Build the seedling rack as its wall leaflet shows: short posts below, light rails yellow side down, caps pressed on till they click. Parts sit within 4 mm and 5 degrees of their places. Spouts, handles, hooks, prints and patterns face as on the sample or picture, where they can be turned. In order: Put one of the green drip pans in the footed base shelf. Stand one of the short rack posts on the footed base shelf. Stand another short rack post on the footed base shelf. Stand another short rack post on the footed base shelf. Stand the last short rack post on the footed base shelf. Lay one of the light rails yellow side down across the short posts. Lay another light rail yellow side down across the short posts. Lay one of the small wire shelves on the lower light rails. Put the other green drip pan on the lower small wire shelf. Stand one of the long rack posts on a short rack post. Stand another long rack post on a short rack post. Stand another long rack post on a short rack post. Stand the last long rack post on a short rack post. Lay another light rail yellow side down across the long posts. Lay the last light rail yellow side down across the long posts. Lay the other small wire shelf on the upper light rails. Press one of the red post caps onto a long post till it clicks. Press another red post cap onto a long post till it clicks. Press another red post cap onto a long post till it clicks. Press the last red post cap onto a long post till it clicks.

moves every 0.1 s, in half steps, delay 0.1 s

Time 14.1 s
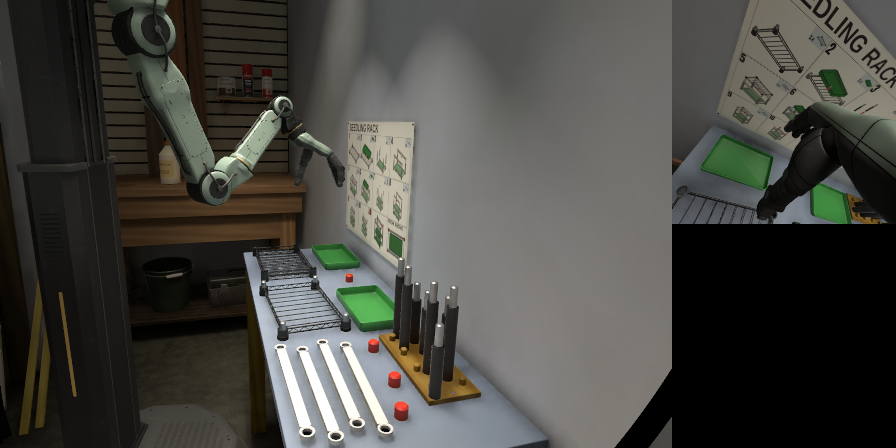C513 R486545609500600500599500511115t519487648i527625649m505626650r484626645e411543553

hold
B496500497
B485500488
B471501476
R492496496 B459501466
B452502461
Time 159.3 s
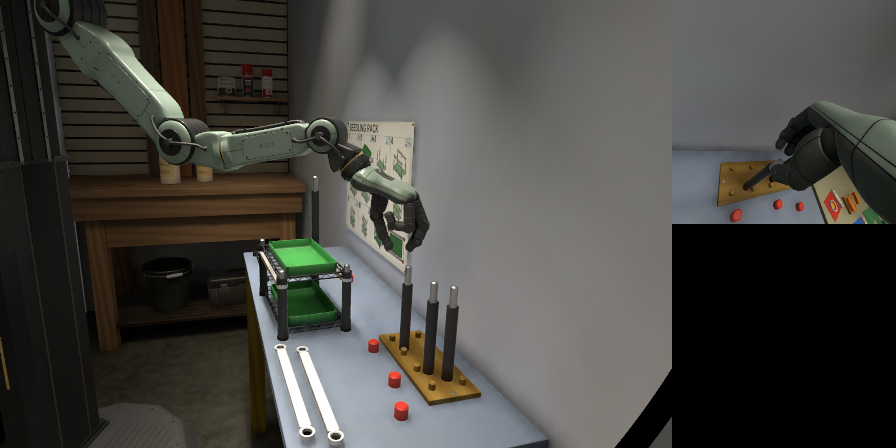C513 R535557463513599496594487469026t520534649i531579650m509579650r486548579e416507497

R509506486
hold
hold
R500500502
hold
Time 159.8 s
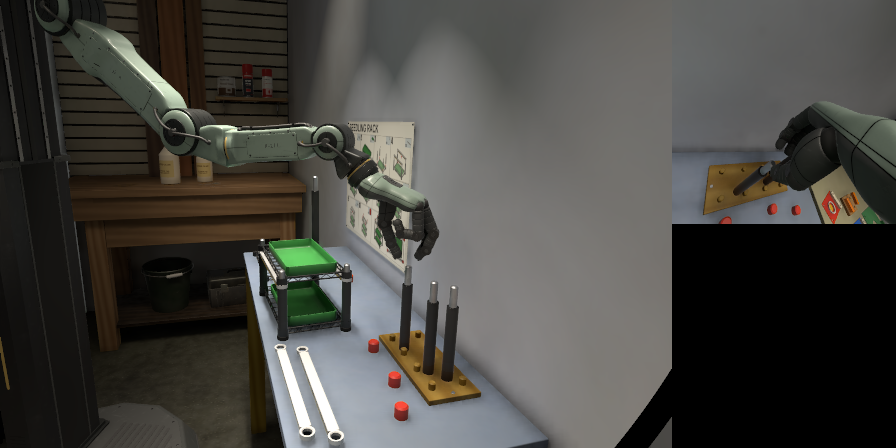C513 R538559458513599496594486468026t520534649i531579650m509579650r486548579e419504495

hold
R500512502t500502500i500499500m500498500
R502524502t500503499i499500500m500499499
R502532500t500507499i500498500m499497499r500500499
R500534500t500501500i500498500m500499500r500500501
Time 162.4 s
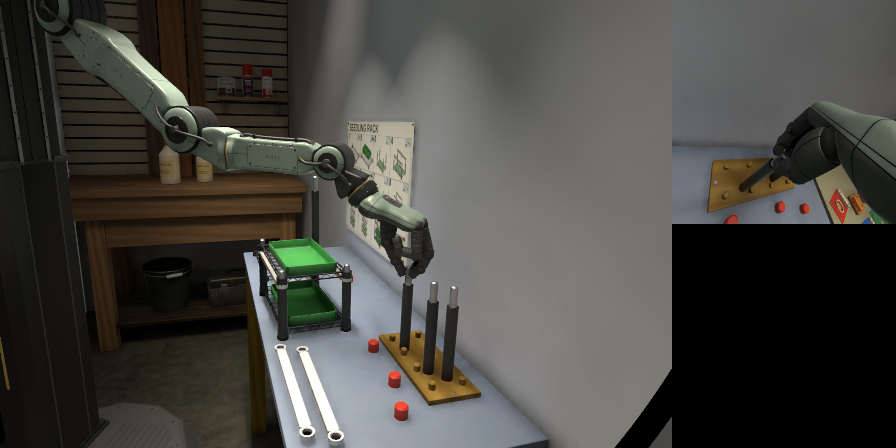C513 R538568459513599495594486468004t520544648i530565650m508568650r486549575e420502495

Rt500510497r500500497
R500498500r500501497
R500488500
R500476500r500501497
R498462500
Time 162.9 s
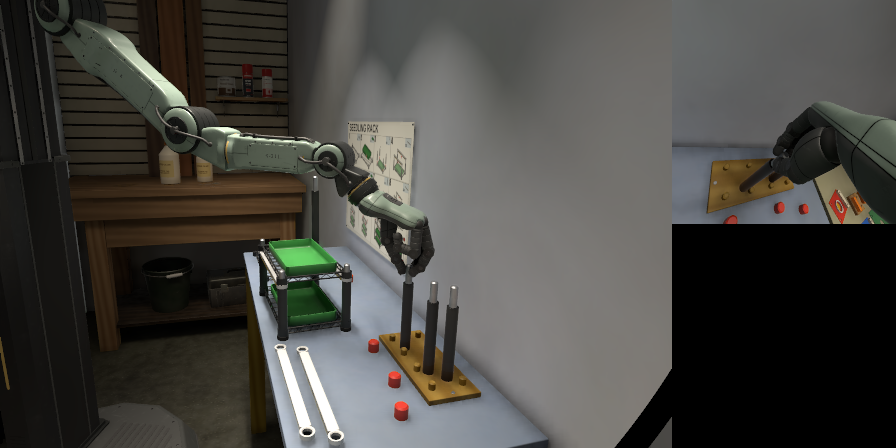C513 R538567459513599495594486468003t520544648i531565650m508568650r486549571e420502495

R498448502r500501497
R492432506500496500500t500511496i499496498m500493497
R487418513500494500500t500513496i499495498r500502498
R475416521500492500500m500492497
R463416532500490502500
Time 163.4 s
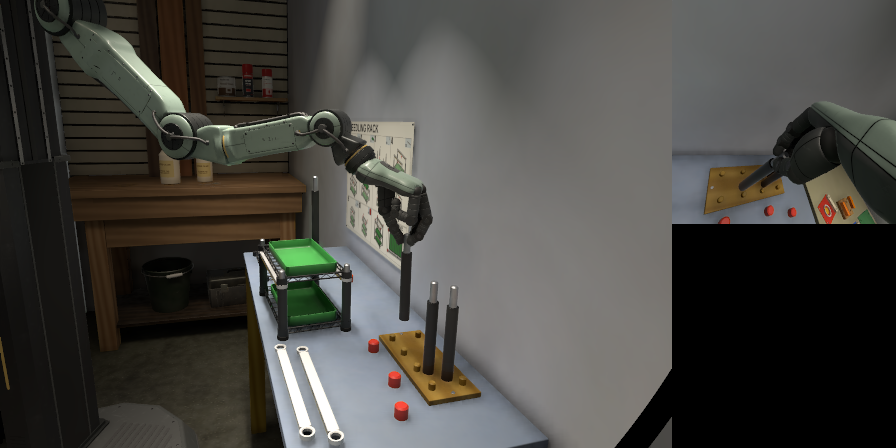C513 R536549460514599495594485470003t520545648i531565649m508568650r486551567e418506496

R454422540500488502500
R448428546500486500500
R440438553500486502500
R436446555500486502500
R433454559502484502500
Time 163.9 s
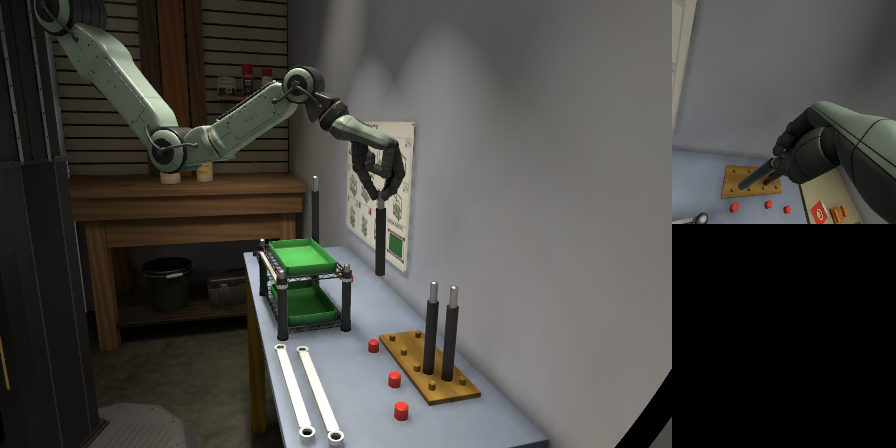C513 R522530473515599496597485481002t521545648i531565649m508568650r486552567e410514500

R429462561502484502500
R427472563502484502500
R425480565502484502500
R431488559500484504500
R438492553500486504500t499513495m500492496
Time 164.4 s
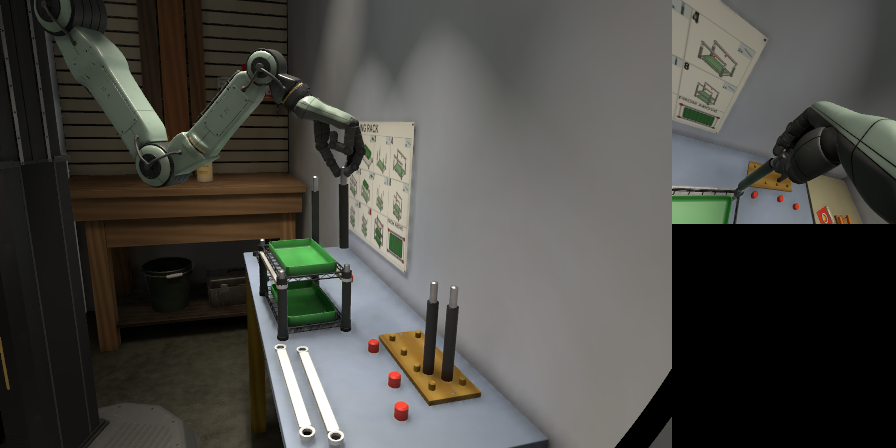C513 R502521490516599499599484495002t521545648i531565649m508568650r486552567e400523505

R454496540502490504500
R469498527502494502500
R485500515
hold
R500500500
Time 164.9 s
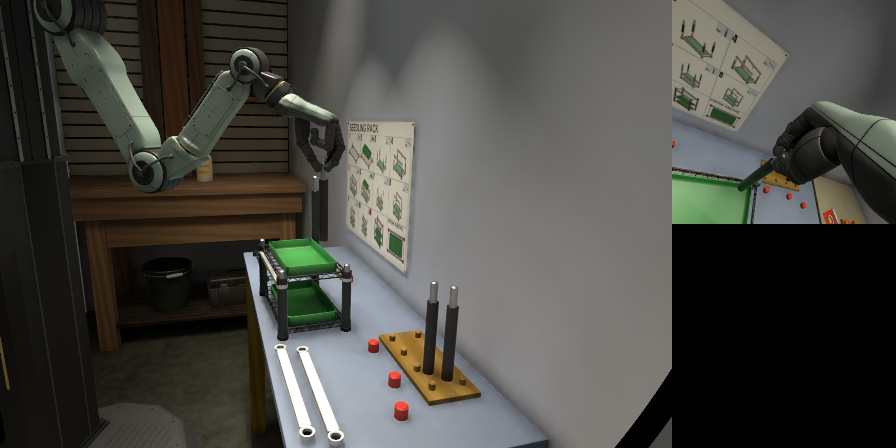C513 R493521498515599500599485502003t520545648i531564649m509568650r486552567e394527509

hold
hold
B499500500
B497500500
B496500500
hold
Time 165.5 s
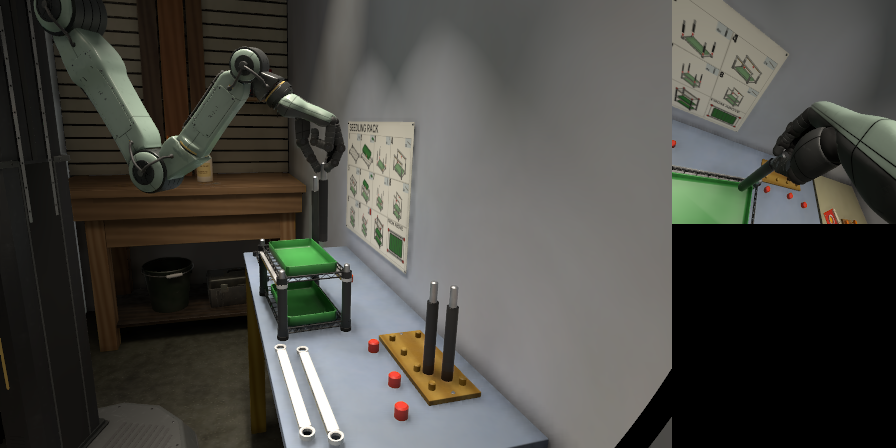C513 R493521498514599500599486502003t520545648i531564649m509568650r486552567e394527508

hold
hold
hold
hold
Rt498513496m499491496
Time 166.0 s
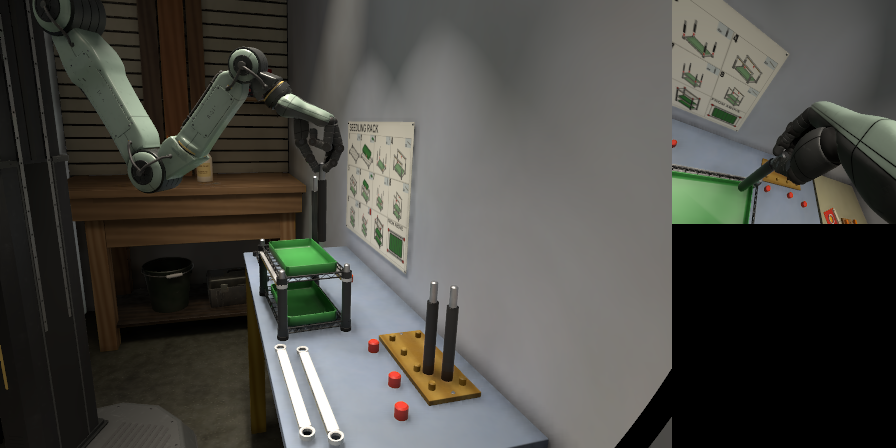C513 R492521498514599500599486502003t520545648i531564649m509568650r486552567e393527509

hold
hold
hold
hold
hold
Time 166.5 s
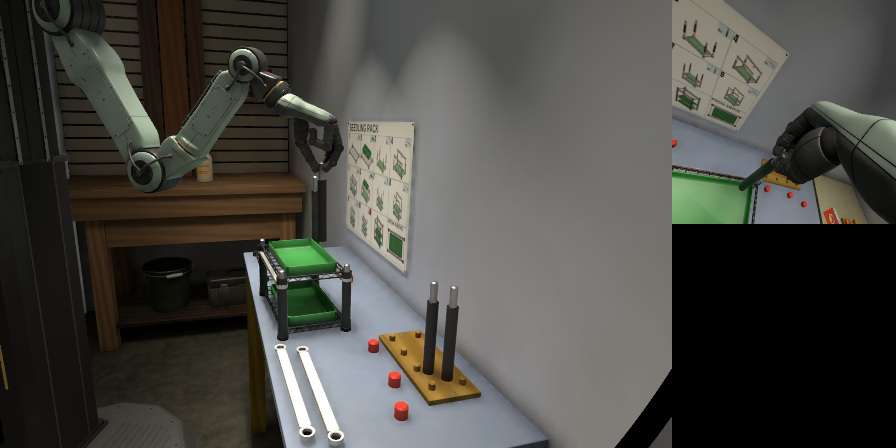C513 R492521498514599500599486502002t520545648i531564649m508568650r486552567e393527509

hold
hold
hold
hold
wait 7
Ri499497499m499490495
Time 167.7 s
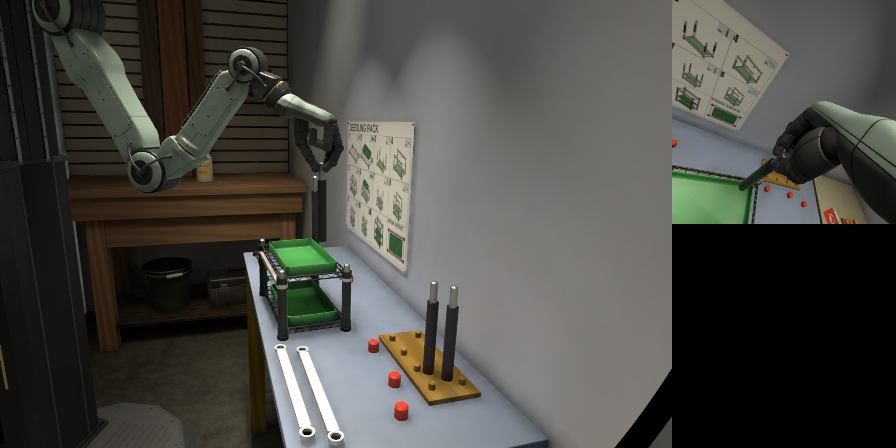C513 R492521498514599500599486502002t520545648i531564649m508568650r486552567e393527509

hold
R500494500
R500482500
R500470500
R498460500
